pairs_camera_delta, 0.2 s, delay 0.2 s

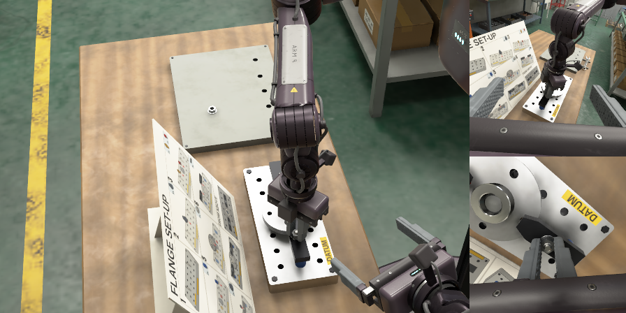R 123 149 1456, 4 70 71, 79 42 -45, 16. L 202 133 1081, -45 -39 80, 85 -47 25, 110. Base. Camera 1208, -4 -70 -71

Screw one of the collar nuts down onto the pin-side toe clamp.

R: position x=+0 y=-1 z=+1 rotation rx=+0.2 ry=+0.7 rz=+0.7 grip=+15 | L: position x=+0 y=-1 z=+0 rotation rx=-0.1 ry=+0.0 rz=+0.0 | base forward=+0 left=+0 turn_left=+0.0
